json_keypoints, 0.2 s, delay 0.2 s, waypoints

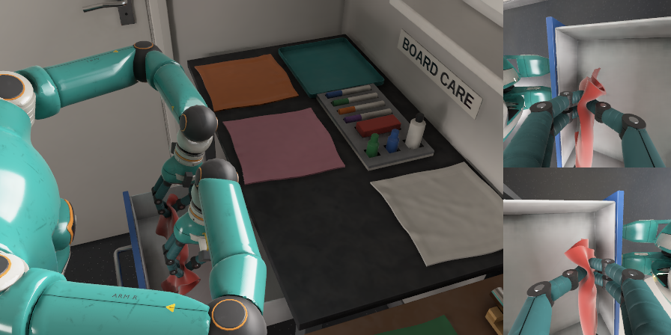R 363 -81 811, -34 0 -94, -94 3 34, 1, tips 0 -8 143, 12 9 145, -12 10 145. L 367 83 811, -35 0 -94, 94 0 -35, 0, tips 0 7 143, 12 -9 145, -12 -9 145. Base. Camera 323 -682 1622, 21 70 -68, 95 -30 -1
{"right": {"points": [403.7, -80.7, 923.6, 372.6, -81.0, 807.2, 352.8, -80.4, 814.4], "thumb": [0.0, -8.3, 142.7], "index": [11.5, 9.3, 145.2], "middle": [-11.5, 10.4, 145.4]}, "left": {"points": [408.3, 83.2, 923.6, 376.0, 83.3, 807.6, 357.3, 83.3, 814.6], "thumb": [0.0, 6.9, 142.5], "index": [11.5, -9.4, 145.3], "middle": [-11.5, -9.3, 145.3]}, "base": [0.0, 0.0, 0.000]}

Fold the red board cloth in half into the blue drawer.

{"right": {"points": [400.4, -80.7, 929.2, 368.7, -81.3, 813.0, 349.9, -80.7, 819.9], "thumb": [0.0, 8.5, 133.7], "index": [11.5, -3.9, 138.8], "middle": [-11.5, -4.4, 138.9]}, "left": {"points": [404.9, 83.9, 929.2, 372.3, 84.1, 813.3, 353.5, 84.1, 820.3], "thumb": [0.0, -7.8, 134.2], "index": [11.5, 4.5, 138.9], "middle": [-11.5, 5.6, 138.2]}, "base": [0.6, 0.0, 0.000]}
